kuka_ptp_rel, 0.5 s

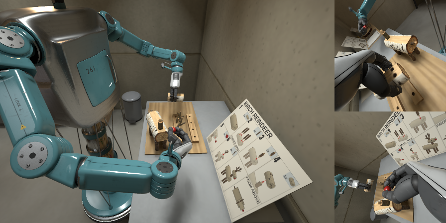R joints 44 35 -44 62 125 -73 21, 482 -142 1057, -50 86 -1, 75 43 -50, 10, tips 15 35 124, 24 59 125, 7 61 125. L joints 35 50 -41 102 84 -69 -48, 415 213 983, 1 1 -100, -18 98 0, 44, tips 15 -16 124, 24 -75 125, 7 -75 125. Torso joints 433. Base. Camera 550 -574 1460, -17 79 -59, 97 22 1

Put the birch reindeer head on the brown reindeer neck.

R: GRIP(0.0)
L: PTP_REL {A1 10.90, A2 -10.98, A3 -5.34, A4 -3.03, A5 3.14, A6 -12.83, A7 -7.42}
L: GRIP(28.9)
